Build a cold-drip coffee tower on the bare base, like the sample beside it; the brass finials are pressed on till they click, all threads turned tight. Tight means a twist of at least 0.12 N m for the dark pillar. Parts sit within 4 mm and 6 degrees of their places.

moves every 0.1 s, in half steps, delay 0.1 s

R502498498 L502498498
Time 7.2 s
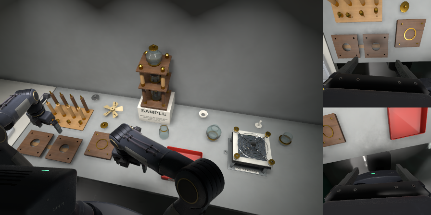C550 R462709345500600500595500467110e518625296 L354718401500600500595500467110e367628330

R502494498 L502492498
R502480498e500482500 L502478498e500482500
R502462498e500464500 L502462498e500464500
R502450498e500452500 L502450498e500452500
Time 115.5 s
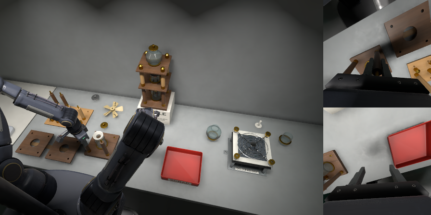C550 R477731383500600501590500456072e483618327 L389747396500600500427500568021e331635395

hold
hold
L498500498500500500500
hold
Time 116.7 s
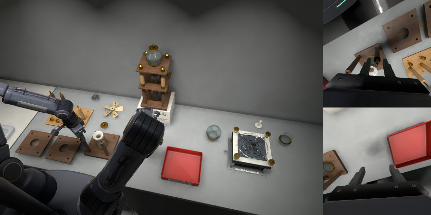C550 R477731383500600501590500456072e483618326 L389729396500600501427500568034e326628387

L483458524500468500500
L469520546500440500503
L454536568498416500500
L448516579500404500500
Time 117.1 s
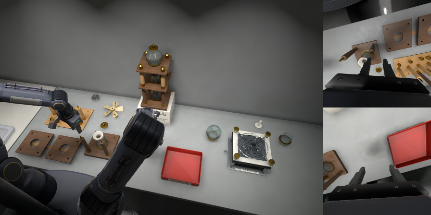C550 R478731383500600501590500456072e483618326 L385724403500600500410500544034e322624381

L445502582502398500500
L445502582502394500500
L446502582500396500500
L447502584500396500500
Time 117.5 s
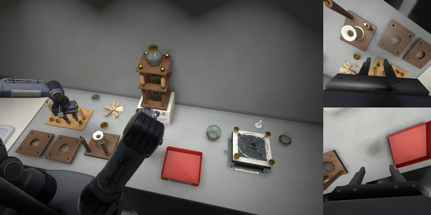C550 R477731383500600501590500456072e483618326 L374725420500600500404500472037e320624380

L443502586500394500500
L443502584502394500500
L445504584502396500503
L447502584500396500500
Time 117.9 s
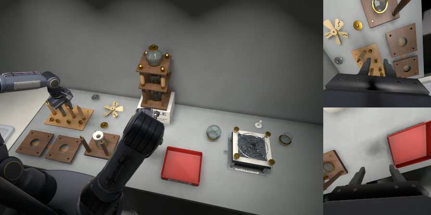C550 R477731383500600501590500456072e483618326 L362726438500600500449500414037e320627384

L445502584500394500500
L445502584500394502500
L446502582500396502500
L447502584502394500500
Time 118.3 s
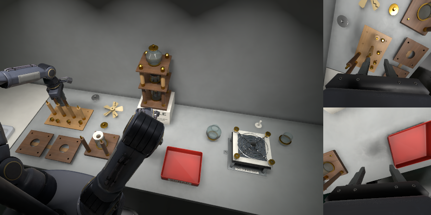C550 R477731383500600501590500456072e483618326 L351727455500600500521500402040e323632390

L448502581502400500500
L451502574502408500500e512550543
L457502563500418500500e511550539
L466502549500436500500e509544531
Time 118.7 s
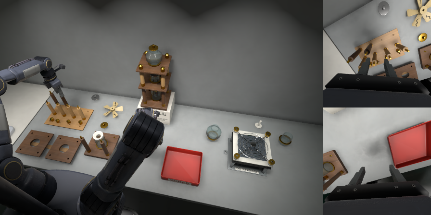C550 R477731383500600501590500456072e483618326 L340727472500600500579500439040e326640398

L479500533500456500500
L486498520502474502500
L493498508502488502500
hold
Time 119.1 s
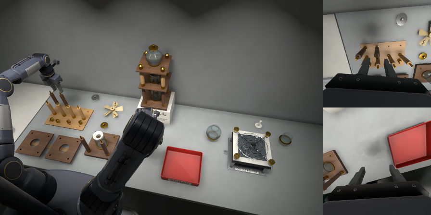C550 R477731383500600501590500456072e483618326 L336728478500600500593500464040e328647403

hold
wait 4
L502514498
L502532498498500500500
L502560498
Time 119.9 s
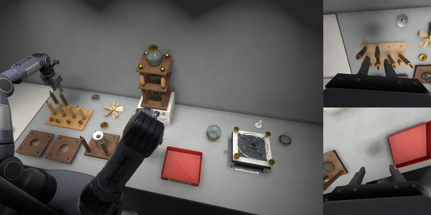C550 R477731383500600501590500456072e483618326 L336728479500600501593500464040e328647403

L500576498
L500578498
L500564498
L502546498
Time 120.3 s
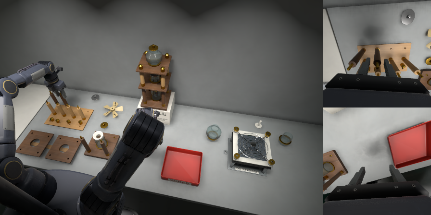C550 R477731383500600501590500456072e483618326 L336742479500600499593500464040e328654406

L499526496
L499512496
hold
hold
